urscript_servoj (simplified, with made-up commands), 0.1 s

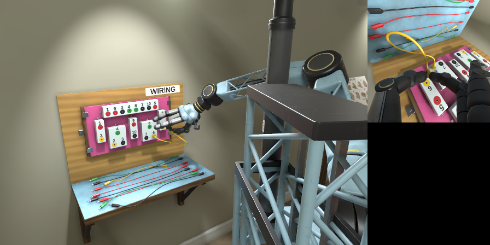R joints -69 55 65 87 -14 31 -90, -361 762 947, -72 18 -67, -65 -50 57, 4, tips 0 -16 159, 30 105 172, 0 11 161, -30 94 177. Torso joints 337. Base. Camera -316 -412 1342, 2 96 -29, 100 -2 -1
servoj([-1.1963, 0.9594, 1.1399, 1.5178, -0.2519, 0.5456, -1.5675])
rq_move(248)
set_thumb([0.000, -0.016, 0.159])
set_index([0.030, 0.105, 0.172])
set_middle([0.000, 0.011, 0.161])
set_ring([-0.030, 0.094, 0.177])
set_torso([0.337])
set_base([0.000, 0.000, 0.0000])

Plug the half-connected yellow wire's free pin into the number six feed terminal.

servoj([-1.2036, 0.9578, 1.1326, 1.5126, -0.2517, 0.5415, -1.5589])
rq_move(255)
set_thumb([0.000, -0.008, 0.154])
set_index([0.030, 0.107, 0.172])
set_middle([0.000, -0.002, 0.153])
set_ring([-0.030, 0.091, 0.178])
set_base([0.000, 0.000, 0.0002])
